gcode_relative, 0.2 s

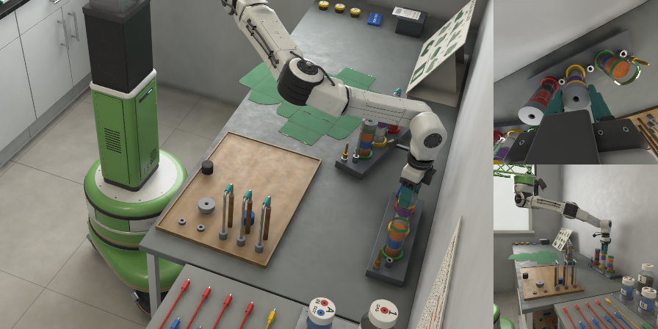R 925 -194 965, 0 0 -100, -24 -97 0, 48. Base. Camera 936 -1534 2121, -26 71 -65, 92 39 6

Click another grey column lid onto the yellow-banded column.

G91 G1 X-0.5 Y0.2 Z0.0 A0.0 B0.0 C0.0 S65.7
